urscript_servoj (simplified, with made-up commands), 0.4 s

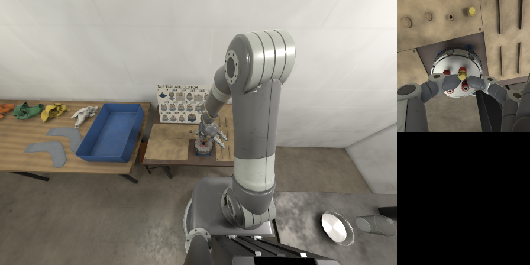R joints -15 27 1 128 -9 29 116, 456 116 114, 0 0 -100, -27 -96 0, 13, tips 0 -19 158, 30 121 160, 0 17 160, -30 118 162. Torso joints 844. Camera 10 159 874, 55 1 -84, 3 -100 0
servoj([-0.2644, 0.4697, 0.0218, 2.2380, -0.1499, 0.4998, 2.0219])
rq_move(234)
set_thumb([0.000, -0.019, 0.158])
set_index([0.030, 0.121, 0.160])
set_middle([0.000, 0.017, 0.160])
set_ring([-0.030, 0.118, 0.162])
set_torso([0.844])

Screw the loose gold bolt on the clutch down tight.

servoj([-0.0580, 0.4852, 0.2510, 2.2342, -0.4036, 0.5178, 1.3371])
set_thumb([0.000, -0.020, 0.158])
set_index([0.030, 0.125, 0.157])
set_middle([0.000, 0.016, 0.160])
set_ring([-0.030, 0.124, 0.157])
